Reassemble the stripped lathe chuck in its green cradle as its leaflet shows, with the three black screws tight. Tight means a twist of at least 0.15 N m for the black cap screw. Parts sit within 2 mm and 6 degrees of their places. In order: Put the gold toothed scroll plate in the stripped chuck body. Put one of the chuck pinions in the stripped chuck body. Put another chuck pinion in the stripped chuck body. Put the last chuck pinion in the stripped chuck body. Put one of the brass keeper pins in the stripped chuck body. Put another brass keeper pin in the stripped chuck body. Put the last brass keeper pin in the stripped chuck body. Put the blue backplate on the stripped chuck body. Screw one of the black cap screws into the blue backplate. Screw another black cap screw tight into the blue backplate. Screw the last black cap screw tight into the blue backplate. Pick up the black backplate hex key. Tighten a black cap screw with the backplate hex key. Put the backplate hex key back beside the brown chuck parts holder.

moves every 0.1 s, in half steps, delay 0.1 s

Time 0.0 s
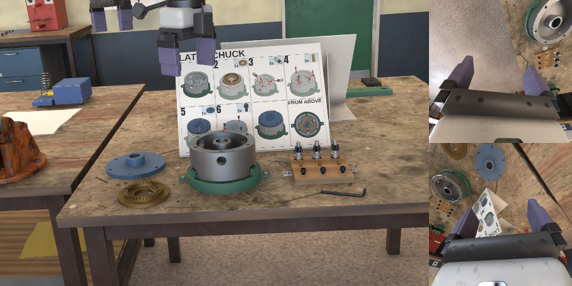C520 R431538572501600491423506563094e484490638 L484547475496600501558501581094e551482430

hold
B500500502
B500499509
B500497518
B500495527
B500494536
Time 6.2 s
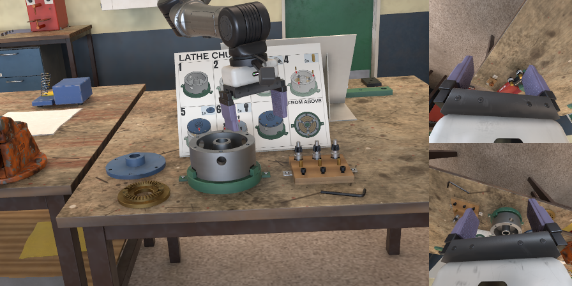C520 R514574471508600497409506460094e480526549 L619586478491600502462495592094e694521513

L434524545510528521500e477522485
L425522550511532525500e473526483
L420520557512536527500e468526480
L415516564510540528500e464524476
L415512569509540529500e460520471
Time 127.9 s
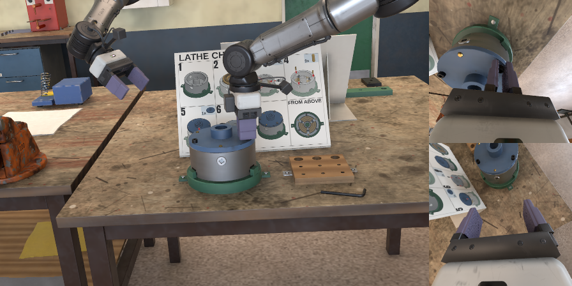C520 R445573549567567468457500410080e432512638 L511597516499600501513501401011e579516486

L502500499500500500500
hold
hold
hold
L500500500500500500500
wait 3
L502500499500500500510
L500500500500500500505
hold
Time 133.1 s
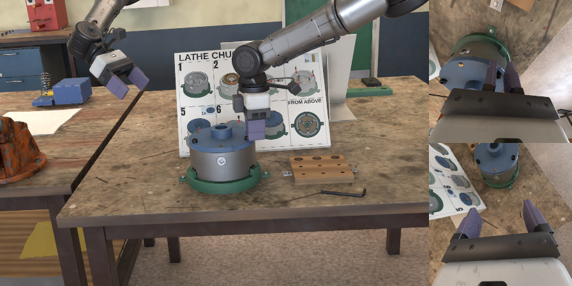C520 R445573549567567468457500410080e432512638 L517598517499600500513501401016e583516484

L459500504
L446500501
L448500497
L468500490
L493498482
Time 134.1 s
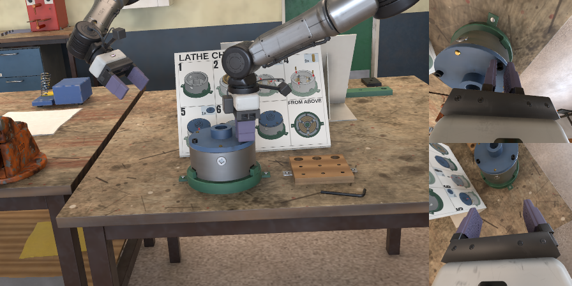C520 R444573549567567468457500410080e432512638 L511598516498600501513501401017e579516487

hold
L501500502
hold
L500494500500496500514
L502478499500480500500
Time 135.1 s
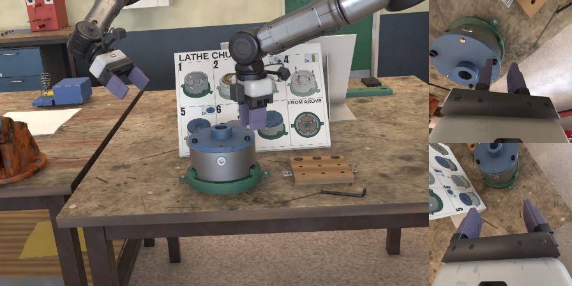C520 R445573549567567468457500410080e432512638 L516590514499600500550501414030e586513482

L564496470500434500500
L567498467500434500500
L568500466500432500500
L567502467502432499500
L564504467502434499500
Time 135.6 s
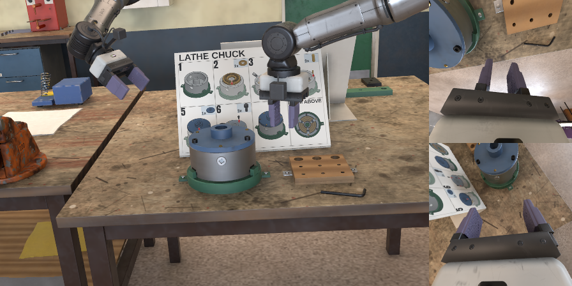C520 R445573549567567468457500410080e432512638 L534588505499600500592501462030e605513476

L561508470500434500500
L555516472499434498500
L549526477499434498500
L536538483500432500500
L527550488500432500500
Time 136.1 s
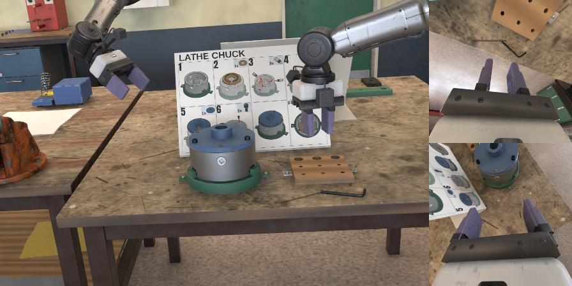C520 R445573549567567468457500410080e432512638 L550591497500600499597500525030e623517475

L516560491500434500500
L507568496500434500500e503544519
L502574499500434500500
L500572500498438501500
L501560502498446501500
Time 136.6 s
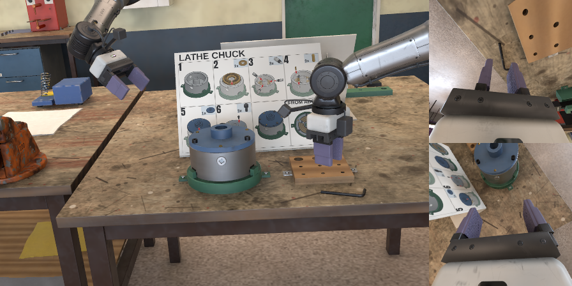C520 R445573549567567468457500410080e432512638 L554609495500600500562500578030e627529480

L501544502500462500500
L499522498500480500500
L499506498
hold
hold
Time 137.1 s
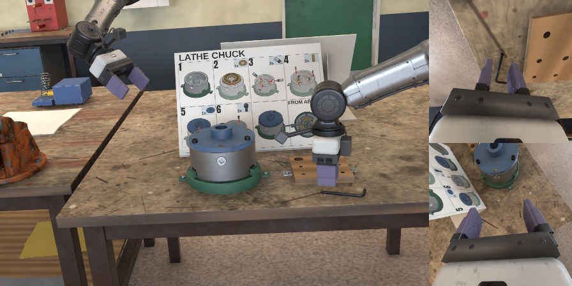C520 R445573549567567468457500410080e432512638 L554619495500600500536500593030e626536485

L500508500
L500518500
L500524500
L500524500500500500470
L500522500
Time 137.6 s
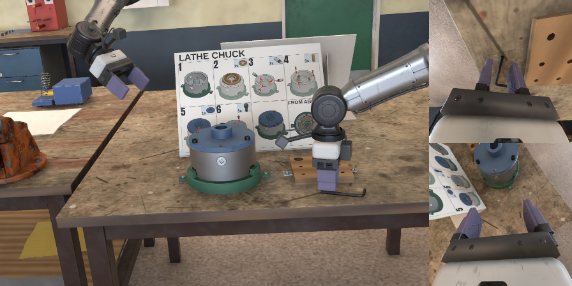C520 R445573549567567468457500410080e432512638 L554622495500600499536500593030e626538485

L498520501
L500512500
hold
hold
hold
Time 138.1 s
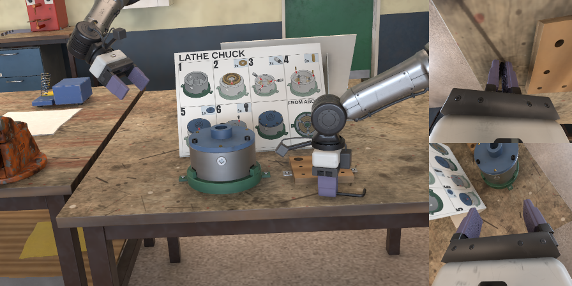C520 R445573549567567468457500410080e432512638 L554626495500600499536500593007e625540487

hold
hold
R514498486506504495460 L500484500
R530498470515508490500 L500466500500502500500
R548498452523512483500 L499454498498506501500
R561496438528516477500 L496448498497512503500
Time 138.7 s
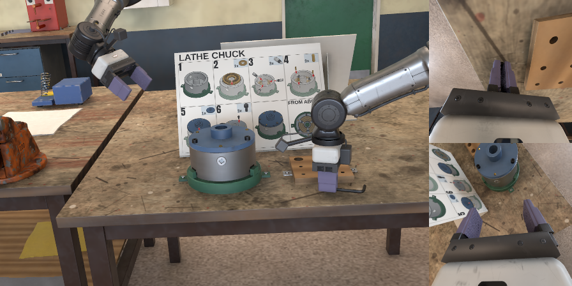C520 R448572546569566470455506411080e432513635 L554622495500600499537501593006e626538486

R572494427532520473500 L490436501495530507500
R578494421536522472500 L483422501492550509500
R579494420538522471500 L477412501491562511500e501440470
R579494420538524471500 L471408503489568512500
R578494419538524471500e521520419 L460414505486570514500
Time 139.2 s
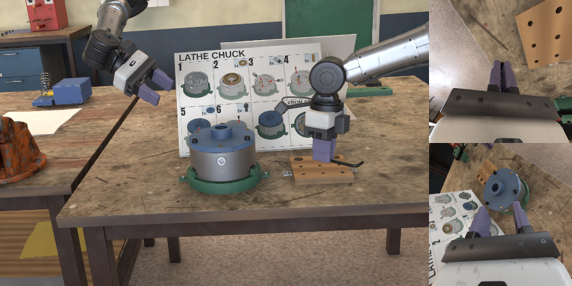C520 R467571526580555475446545429040e434521615 L550603495492600495566510574006e628527480

R579494420538524471500e524518420 L451424507485570513500
R578494419538522471500 L435434510481570511500
R579494420536522472500 L424446512478570511500
R582498423535520473500 L418456514479566510500
R584502429530518477500 L421464515479560510500
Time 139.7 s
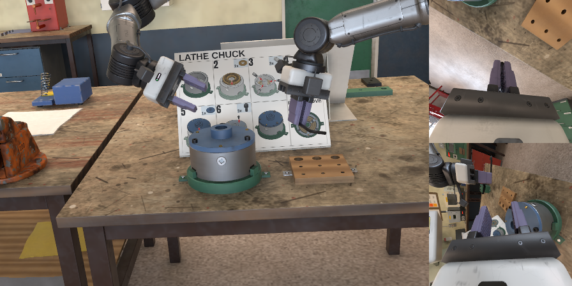C520 R489569503588541475453580464040e442527593 L535583497474596489595527513006e619514475

R582506439524512482500 L437474512484546509500
R577510451517508486500 L455484509488532505500
R558510467511506491500 L480492504494516502500
R540508479509504495500
R519504489 L500500500
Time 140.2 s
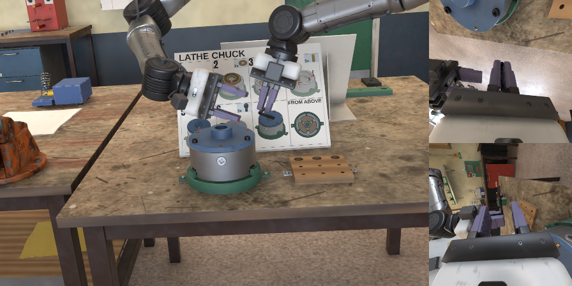C520 R510571488591531473464593487040e454533577 L520577500465593489591531473006e608509474

hold
hold
hold
R515506496
R532512491500500500460
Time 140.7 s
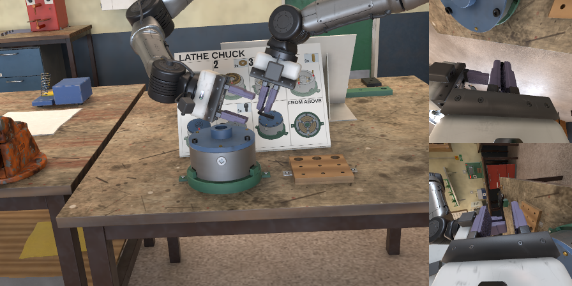C520 R512572487591531473465593489040e455533576 L520577500465593489591532473006e608509474

R539514491
R533512490
R518506493
R506502498
hold
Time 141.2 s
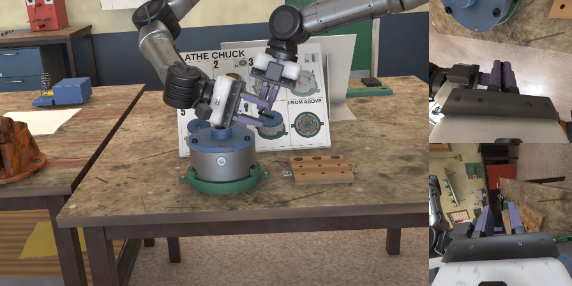C520 R520575484591531473465593489026e460535572 L520577500465593489591531473006e608509474

hold
hold
hold
L500500500500500500510
hold
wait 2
